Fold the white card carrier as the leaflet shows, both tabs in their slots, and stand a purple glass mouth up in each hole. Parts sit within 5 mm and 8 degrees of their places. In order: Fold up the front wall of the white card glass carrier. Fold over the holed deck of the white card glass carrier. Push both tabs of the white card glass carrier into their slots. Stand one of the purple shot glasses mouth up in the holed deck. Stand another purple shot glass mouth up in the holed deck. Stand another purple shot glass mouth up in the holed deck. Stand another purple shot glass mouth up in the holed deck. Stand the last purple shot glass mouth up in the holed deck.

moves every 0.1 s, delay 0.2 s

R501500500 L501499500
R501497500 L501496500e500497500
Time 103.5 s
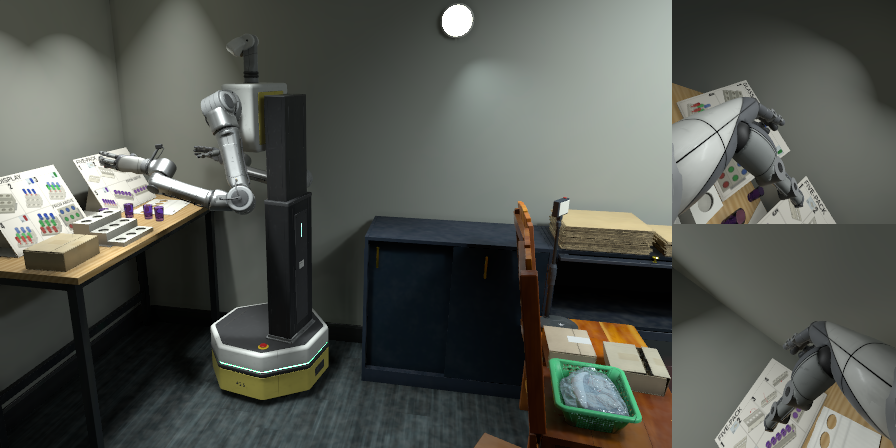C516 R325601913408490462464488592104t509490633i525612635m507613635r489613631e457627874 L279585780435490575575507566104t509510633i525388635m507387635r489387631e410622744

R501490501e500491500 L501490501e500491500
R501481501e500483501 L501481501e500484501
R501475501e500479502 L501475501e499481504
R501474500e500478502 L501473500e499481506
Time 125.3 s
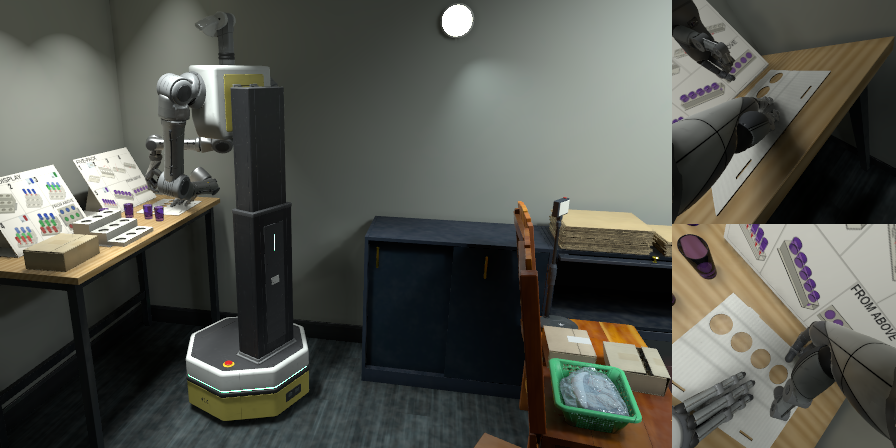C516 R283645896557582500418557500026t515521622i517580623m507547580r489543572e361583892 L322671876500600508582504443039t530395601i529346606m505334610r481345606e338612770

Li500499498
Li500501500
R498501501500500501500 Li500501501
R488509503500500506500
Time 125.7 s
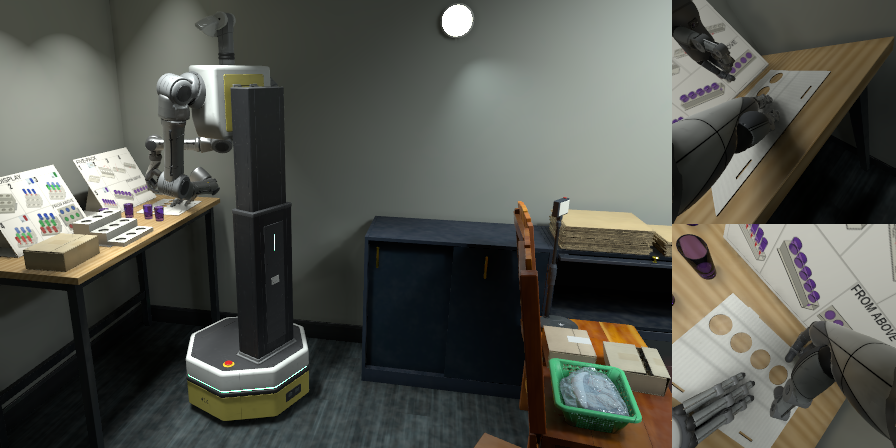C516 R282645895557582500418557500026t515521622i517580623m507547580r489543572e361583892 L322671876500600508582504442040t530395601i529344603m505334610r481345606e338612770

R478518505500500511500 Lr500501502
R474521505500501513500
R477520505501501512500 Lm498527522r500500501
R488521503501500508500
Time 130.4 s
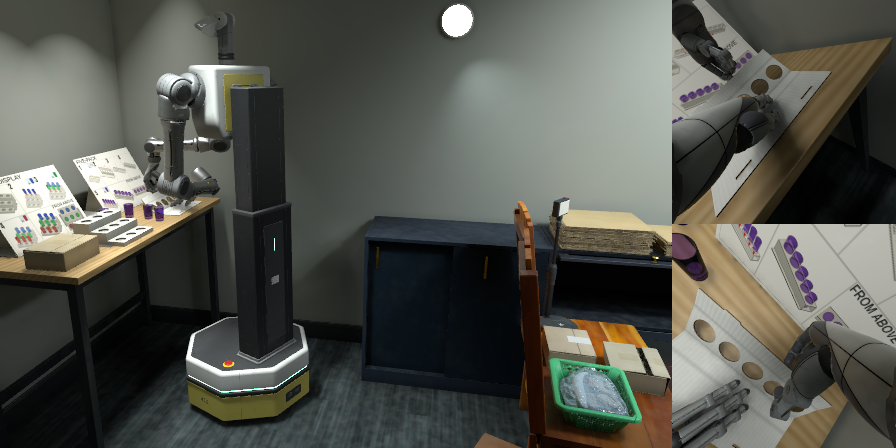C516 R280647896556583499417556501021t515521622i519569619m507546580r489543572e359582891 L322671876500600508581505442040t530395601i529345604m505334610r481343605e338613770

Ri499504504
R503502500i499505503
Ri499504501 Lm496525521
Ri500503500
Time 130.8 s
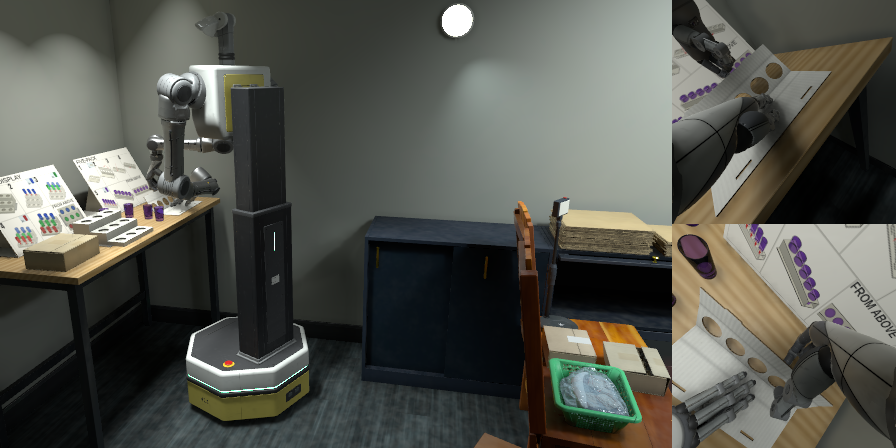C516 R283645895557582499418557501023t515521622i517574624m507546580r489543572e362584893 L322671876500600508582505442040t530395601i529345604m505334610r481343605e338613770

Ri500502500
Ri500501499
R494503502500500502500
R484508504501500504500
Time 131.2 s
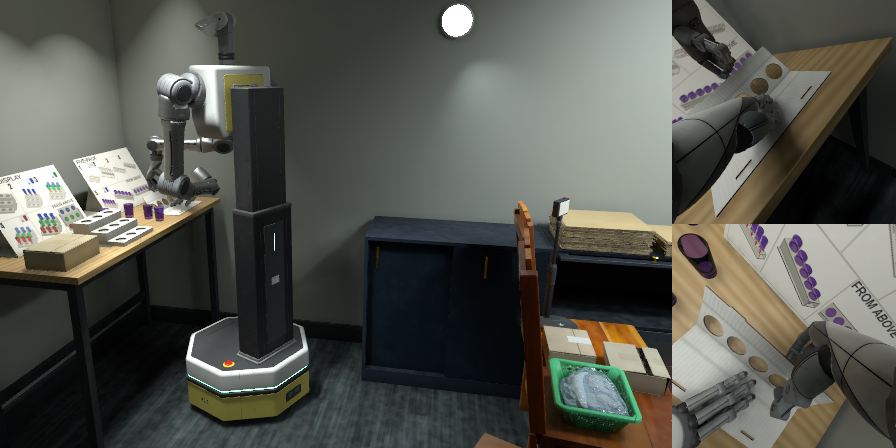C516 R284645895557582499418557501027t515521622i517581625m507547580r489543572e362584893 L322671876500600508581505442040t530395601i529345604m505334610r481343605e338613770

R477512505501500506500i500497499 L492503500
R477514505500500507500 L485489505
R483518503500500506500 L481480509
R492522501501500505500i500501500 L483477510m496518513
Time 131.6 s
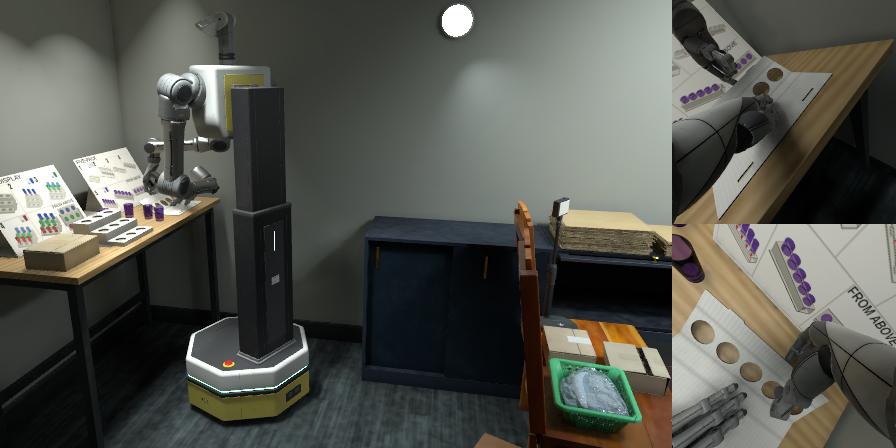C516 R277649897552585499415552501026t515521622i517581624m507547580r489543572e358582891 L321669877501600507582504442037t530395601i529345604m505340616r481344605e337613770

R498516500501500504500i500501500 L488478506495501493500m497509506e485493515
R501506499 L494480501495503493500m500496498
L497483498495504494500m502482487
L497486498496504495500m503480484
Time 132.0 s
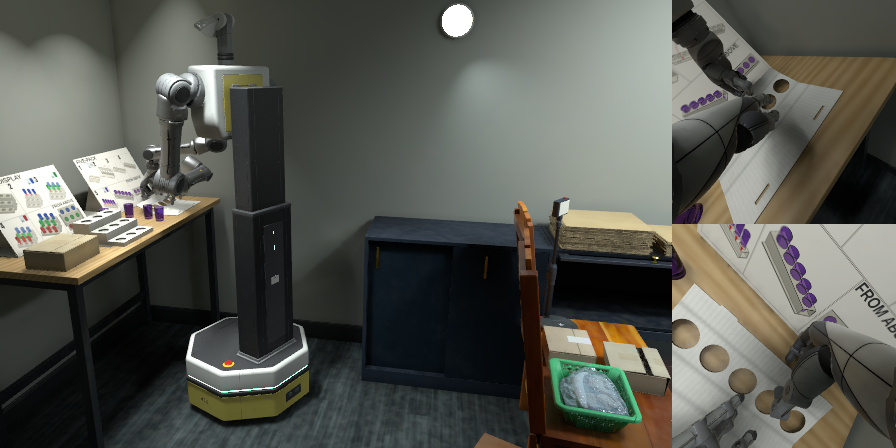C516 R273657898547588499412547501026t515521622i517580623m507547580r489543572e356581888 L314660880509600502581494441026t530395601i529345604m501360632r481344605e332611775

L498490499497503496500m502486487
Lm501492492
L500499499m501494494
hold
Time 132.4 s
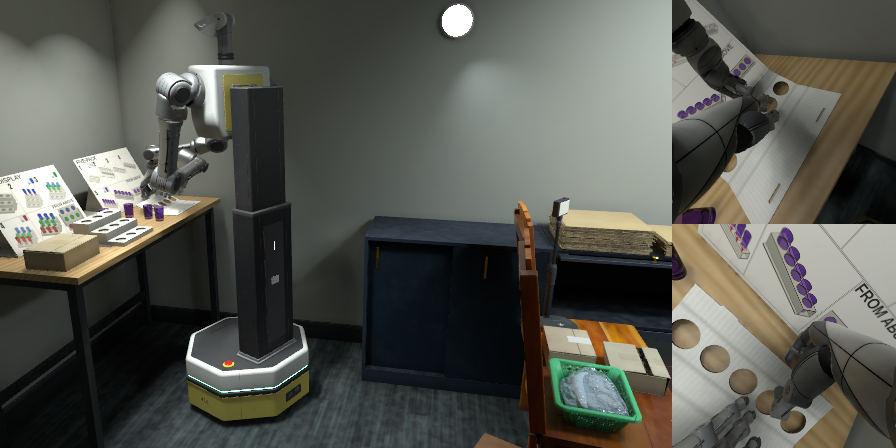C516 R273657898547588500412547501027t515521622i517580623m507547580r489543572e356581888 L314655879515599497577486438037t530395601i529345604m504339615r481344605e328609777

hold
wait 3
R502499498 L501500500
hold
R502499499
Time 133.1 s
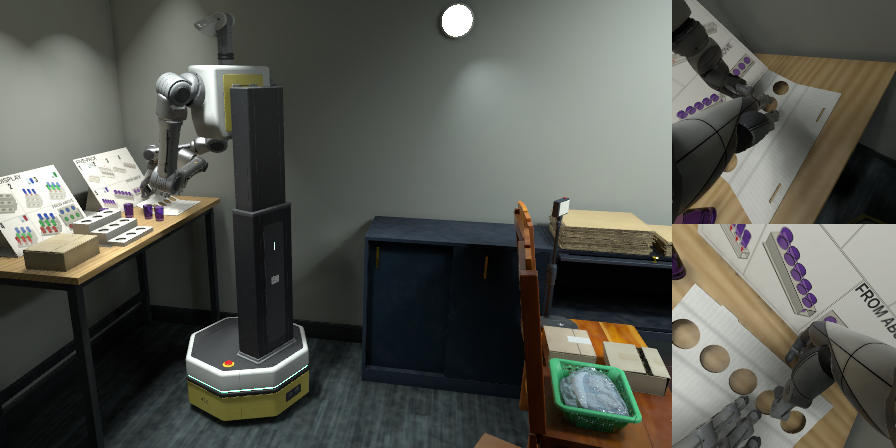C516 R273657898547588500412547501027t515521622i517580623m507547580r489543572e356581887 L314655879516599496577486438040t530395601i529345604m505334610r481344605e328609777

hold
hold
R506498498 L488505498
R511498496 L477510496
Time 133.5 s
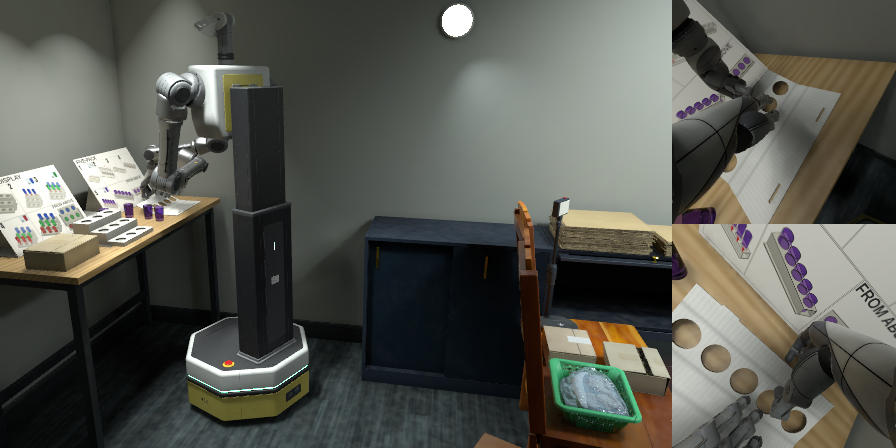C516 R273657897547588500412547501027t515521622i517580623m507547580r489543572e356582888 L314655880515599496577486438040t530395601i529345604m505334610r481344605e328609777

R513498495 L479516496
R511499495 L488519498
R506504497 L495521499
R501509499 L498522498m499501501
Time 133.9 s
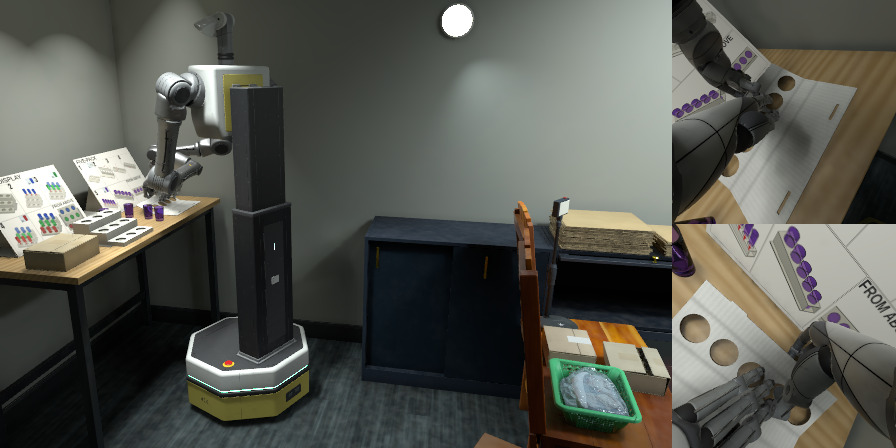C516 R277657896547588500412547501027t515521622i517581623m507547580r489543572e361585889 L306660879516599496577485438040t530395601i529345604m505334610r481344605e325609776

R497511500i501492499 L499524498m498502502
R496509500i502489499 L498524499e498498505
R497504500i502487498 L499518498m497506507e496497506
R500499499i502487498 L499513497m498509511e496498506
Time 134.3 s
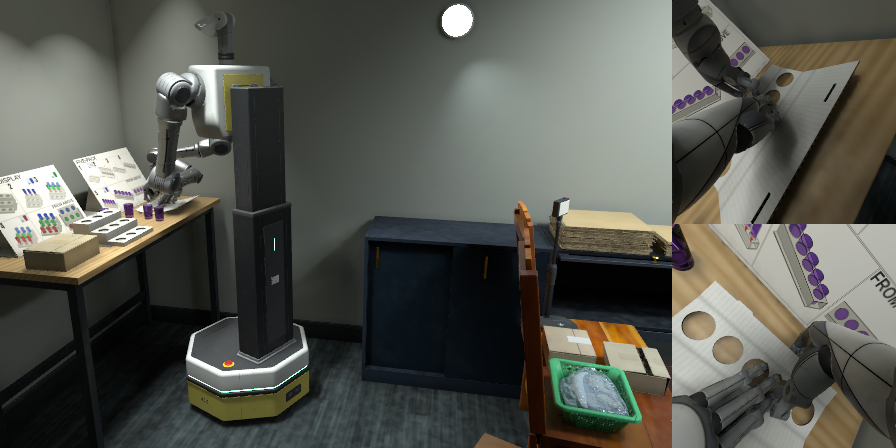C516 R277661896547588499412547501030t515521622i515589625m507547580r489543572e360585888 L306667879512599499578490438042t531395601i529345604m506328602r481342604e327609775

R504494499500500502500i502488497 L499511498t500501501m497509512e496498507
R508490498500500503500i502487497 Lm497511514r500503504e495497508
R512488497500499505500i502484496 Lm497512514
R516489496500499506500i503481496 Lt500501501m497514516r501504505
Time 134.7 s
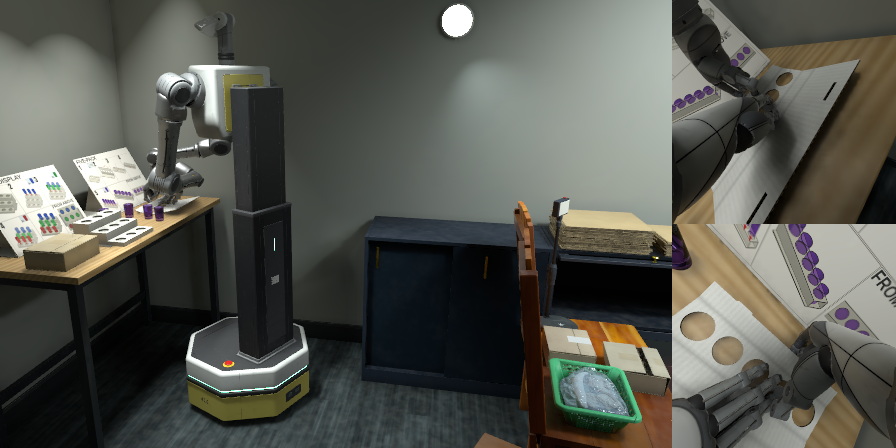C516 R277661896546589499411546502030t515521622i515588625m507547580r489543572e360585887 L306668879509600501578494438042t531394600i529345604m506328601r481342603e327609775

R519493496500499505500i504476495 Lm497514516
R520498495i504473494 Lm497514516
R519503494499499499500i505471493 Lm496514515r499501501
R516506495499499496500i505470492 Lt500501502m495512513r499501501
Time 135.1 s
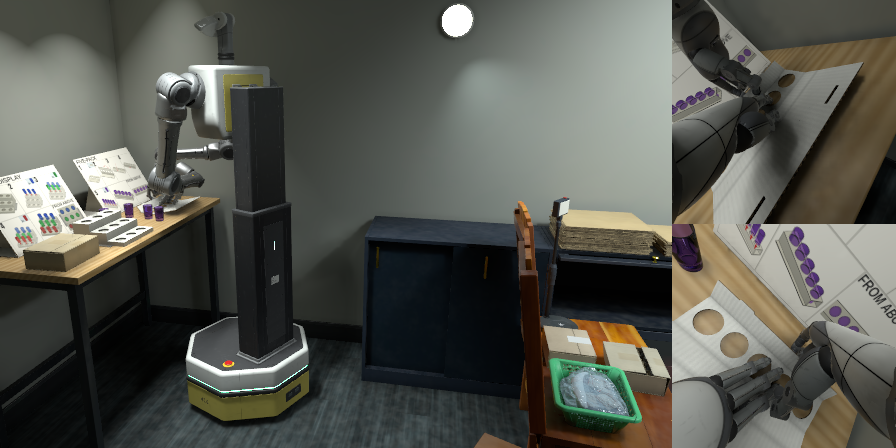C516 R282658896540592500408540502032t515521622i515593625m507547580r489543572e370591891 L306668879508600502578495438041t530395600i529345604m507330605r482344606e327609774

R513506495i505472491 Lr499501500
R509505496t499496501i505471491 Lt500500501m495512513
R499499498499500499500i505471491 Lt499502502i500497496m494513514r498499499
R490493500499500501500t499495501i505472491 Lr498499499
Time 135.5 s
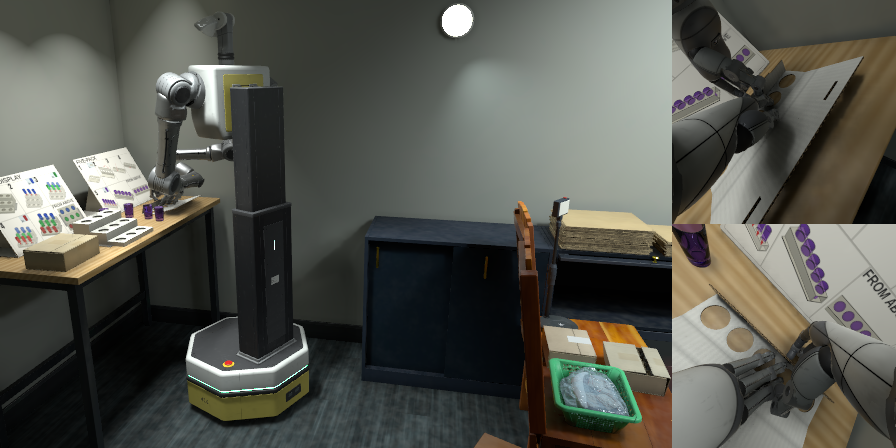C516 R285658895541591500409541502026t515524621i516587624m507547580r489543572e374593892 L306669879508600502577495437038t531394599i528347607m507332606r482346607e327609774

R482487502500500502500 Lt500500501i501497496m493514514
R478482504501499502500i498509505 L496508497t499502503i501499499m493515515r498498497
R485480503500499504500t500501500i496519508 L492496500i500500501r499498498
R497481501500500506500i496520507 L489483503t500501502i500501502r499497497
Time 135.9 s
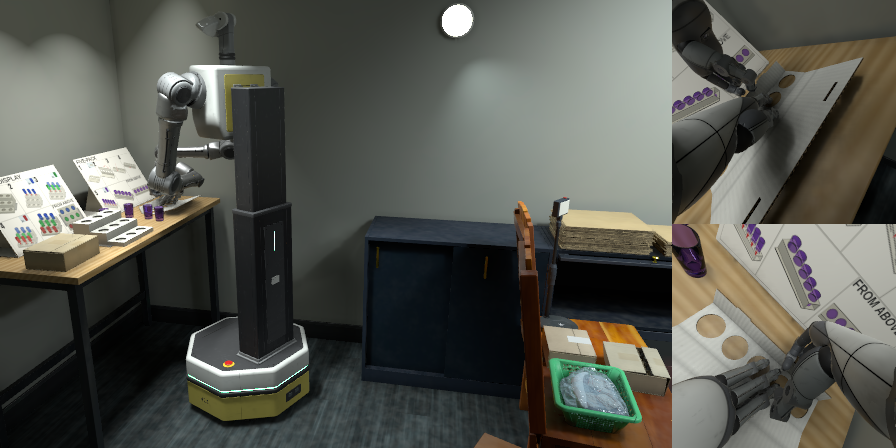C516 R280654896540592499408540502017t515519622i521558615m507546580r489543572e370590892 L306668879509600501577494437040t531394599i529344603m506332607r481346607e326609775

R503488500500501505500e513504508 L489475505m493514513
Rt500501500 L492473506m495508507r501500500
R502498498 L496480504m501496497
L501492499m505489490
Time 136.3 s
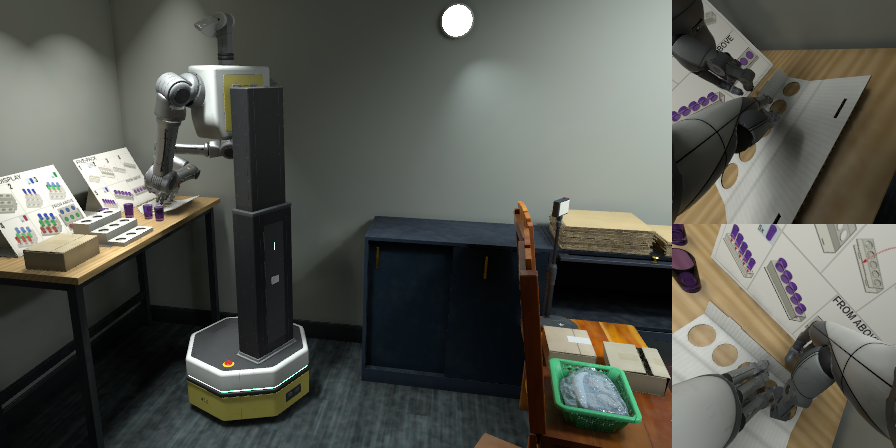C516 R277648896534594499406534502027t515520622i517580623m507547580r489543572e371590894 L302661881514599498577488438034t530396602i529345605m499347622r480343605e323608777

L512500494501499501500i500501500m505488489
L523503490502499502500m503492492
L533506486502500503500i500499499e517508484
L537506485503500504500i500499499e518508482
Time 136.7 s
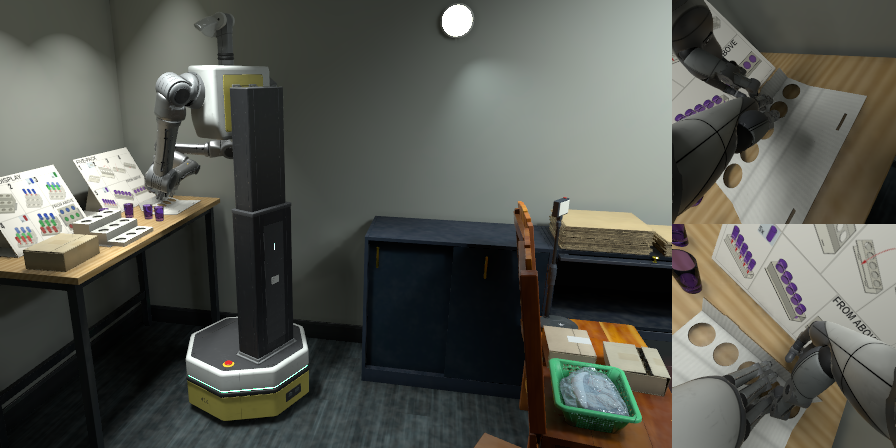C516 R278648896534594499406534502026t515521622i517580623m507547580r489543572e372590894 L304658881514599498578488438038t530396602i529346606m504336612r481344605e323608778

L532506486503500503500
L525505489502500502500
L514503494
hold
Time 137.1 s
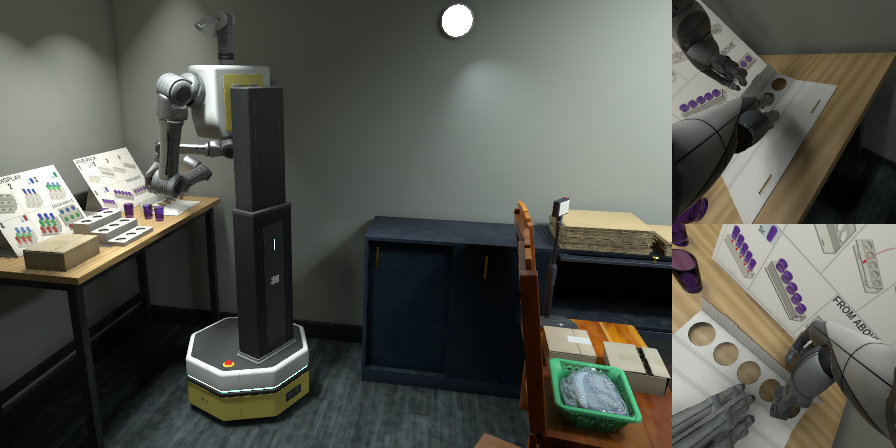C516 R278648896534594499406534502026t515521622i517580623m507547580r489543572e372590894 L318660876509600502578494438040t530396602i529345605m504334610r481344605e331611771

hold
hold
hold
hold
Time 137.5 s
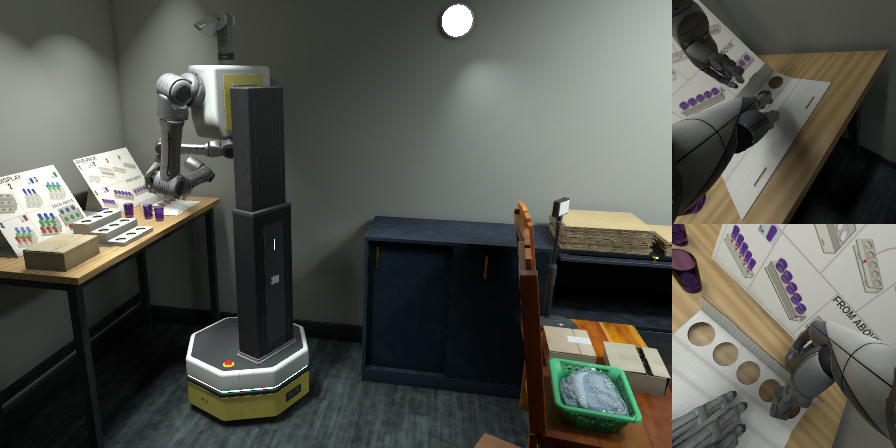C516 R278648896534594499406534502026t515521622i517580623m507547580r489543572e372590894 L320661875509600502578494438040t530396602i529345605m504334610r481344605e334612769

Rt500499501i500502502m500500501
Rt499494506i501509508m499501513
Rt496484511i502520512m498514536
Rt495475510i506526509m499546550
Rt496478505i507517504m501560539
Rt498487499i506507500m502547517
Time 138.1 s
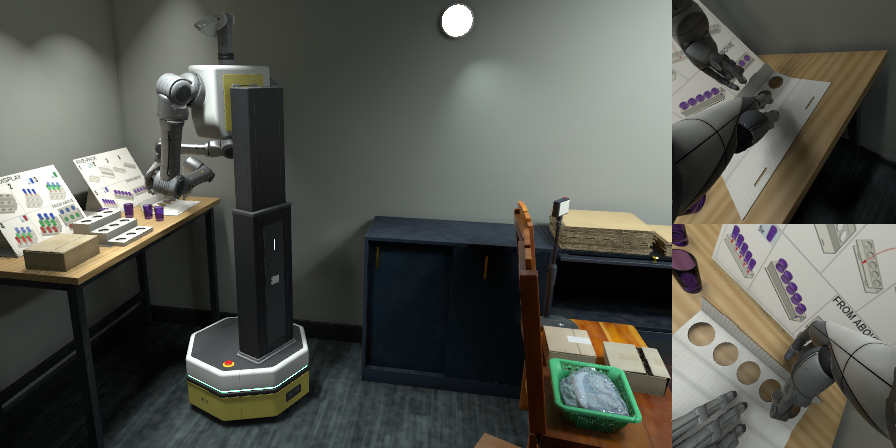C516 R278648896534594499406534502040t513514629i517592632m506548597r489543572e372590894 L320661875509600502578494438040t530396602i529345605m504334610r481344605e334612769

Rt499494498i504504499m502525502
hold
hold
Rt501506501i500497501m500495500 L501504498
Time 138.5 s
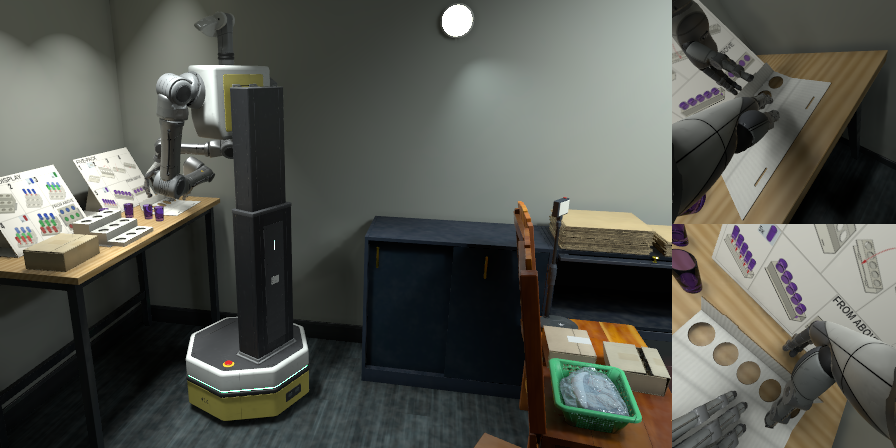C516 R278648896534594499406534502101t509492633i525610636m507609636r489543572e372590894 L320661875509600502578494438040t530396602i529345605m504334610r481344605e334612769

Rt501509501i500493501m500491500 L501509496500501500500
Rt502511501i500490501m500489500 L501511496
Rt502511500i500491499m500489500 L501511496
Rt502510500i500491499m500489500 L501510497
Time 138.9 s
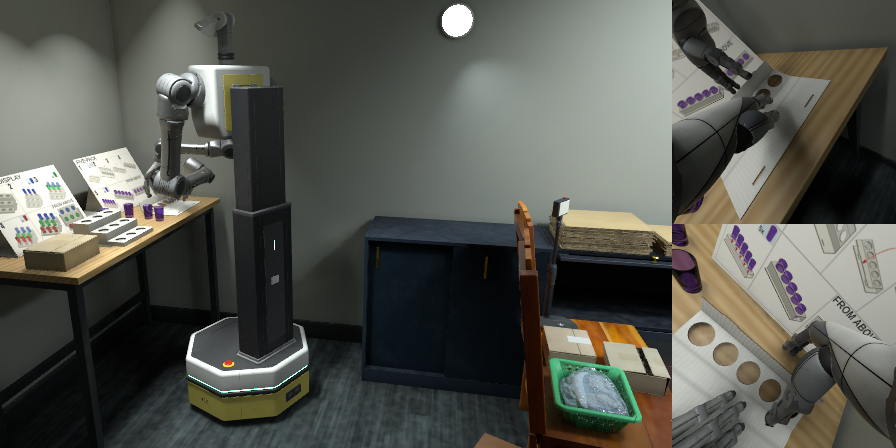C516 R278648896534594499406534502095t510496634i526608636m507607635r489543572e372590894 L320663874509600502578494438040t530396602i529345605m504334610r481344605e334612769

Rt502510500i500491500m500489500 L501510498
Rt501505500i500491500m500490500 L502511498
Rt501504500i500490500m500495500 L502512497
R499499499500501497500t501503500i500496500m500496500 L502513497m501503504
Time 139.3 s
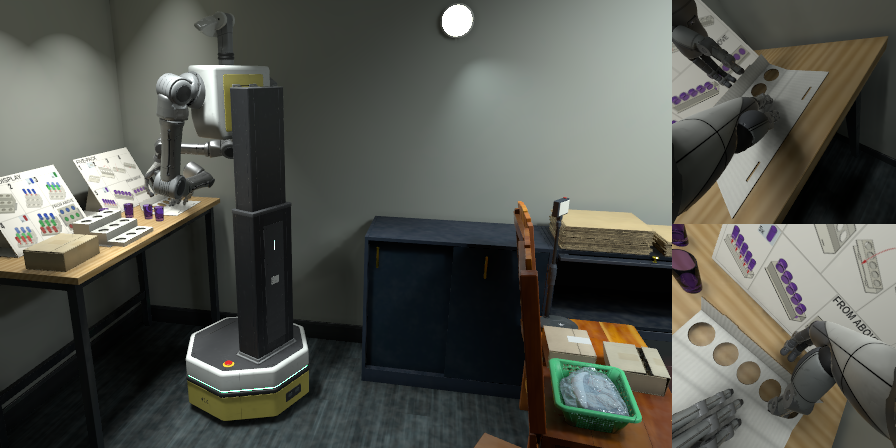C516 R278648896534594499406534502068t512509634i526596635m507593635r489543572e372590894 L320667874509600502578494437040t530396602i529345605m504333609r481344605e334612768

R497499499500503493500t501504500i500496500 L501514497m501505506
R496499498499505491500t500503500m500498500 L501512497m501507508
R496500498499505491500t501512498i499492499m500493498r500501498 Lm501509510
R496499499499504492500t500501500i500499500m500499500r500501500 L500509498i500501502m500508509
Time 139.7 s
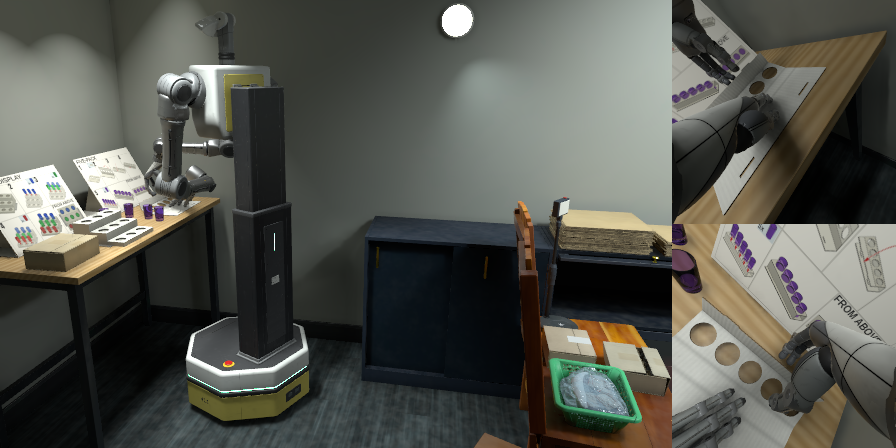C516 R278648896538592499408538503056t513514634i526587636m507586636r489543572e368588893 L321670873505600504578499437042t531395601i529344603m504329603r481341601e336613767

R497499500500504492500i500502500m500502500 Lm500510512r499504505
R498499499499504492500r500500501 Li500502502m501511513r499505506
R499498498499504493500 L500508497496500495500t499503503i500500501m501512514
R506497498500502496500 Li500501501m501512515r499506507
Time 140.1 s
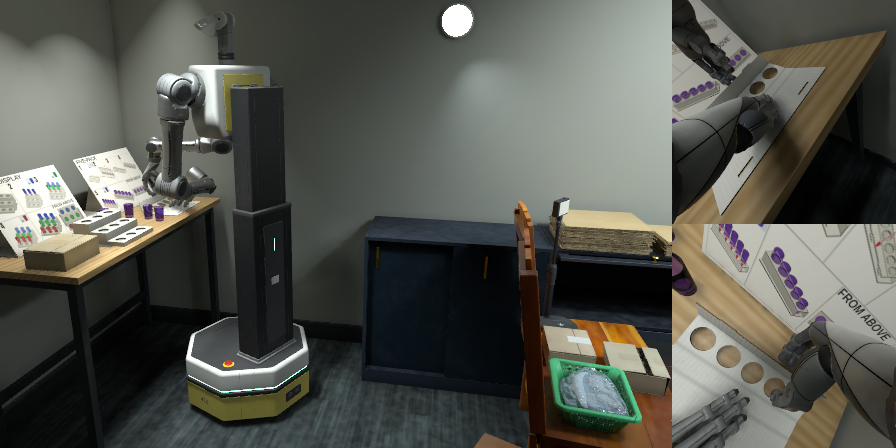C516 R276648895549587494414550509049t513518634i525584635m507584635r489544571e360583891 L321671873504600505578500437041t531394599i529344603m504329603r481340601e336613767

R513496497 Li500502502m501513515r500506507
R518498497501500502500 Lm501514515r499506508
R519501497500500503500i500499500 Lt499502503m501513514r499507508
R519507497500500503500 Lt499502503m501513514
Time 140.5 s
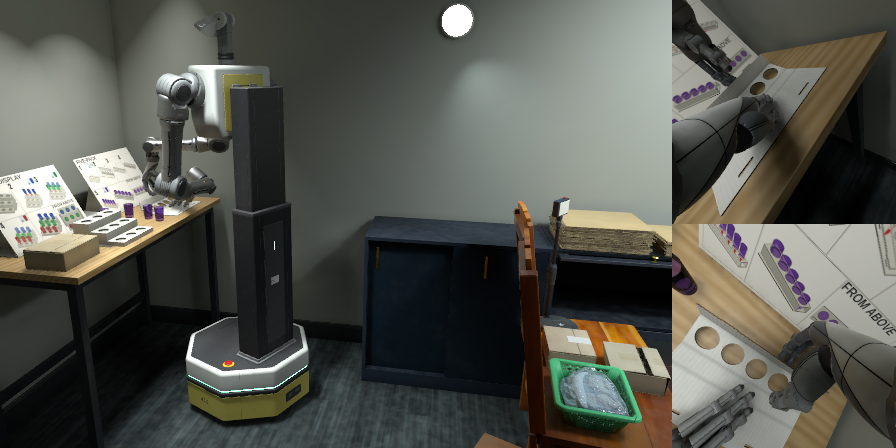C516 R279647894555583492418555512053t513516634i525586635m507586635r489544571e359583890 L321671873503600506578501437042t531395600i529345604m505330604r481341602e336613766

R518511497500500504500 L501509497t500501502r499507508
R516517498501500504500m500497501 Li499501501m501513514
R515521498500500503500i500498500m500496501 Lt499502503m501513515
R512524498500500502500m500494501 Lm501514515r499508508
